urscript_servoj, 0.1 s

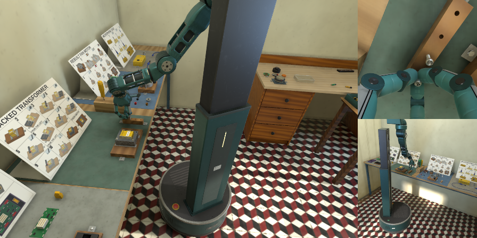R joints -78 29 45 -38 -88 -67, 235 392 849, 0 0 -100, -87 49 0, 1, tips 0 -8 151, 8 5 151, -8 4 151. Torso joints 835. Base. Camera -741 539 1573, 71 -36 -61, -42 -91 4
servoj([-1.3540, 0.4975, 0.7938, -0.6600, -1.5378, -1.1663])
rq_move(254)
set_thumb([0.000, -0.008, 0.151])
set_index([0.008, 0.005, 0.151])
set_middle([-0.008, 0.004, 0.151])
set_torso([0.835])
set_base([0.000, 0.000, 0.0000])

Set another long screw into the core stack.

servoj([-1.3541, 0.4878, 0.8313, -0.6596, -1.5598, -1.1831])
rq_move(255)
set_thumb([0.000, -0.001, 0.147])
set_index([-0.002, -0.001, 0.145])
set_middle([0.003, -0.001, 0.144])
set_base([0.000, 0.000, -0.0002])
